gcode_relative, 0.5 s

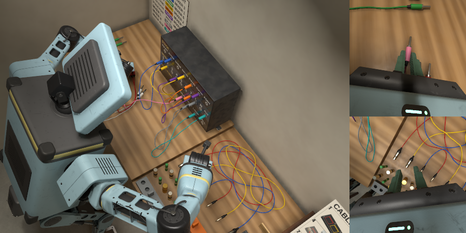R 474 -306 175, 26 27 -93, 70 -71 -1, 30. L 514 465 16, 24 69 -68, 94 -35 -2, 13. Base. Camera 10 -743 1519, 32 43 -84, 84 -53 5

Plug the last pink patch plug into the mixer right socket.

T2 G91 G1 X-8.9 Y-4.6 Z27.6 A-4.0 B1.6 C-0.6 S0.0
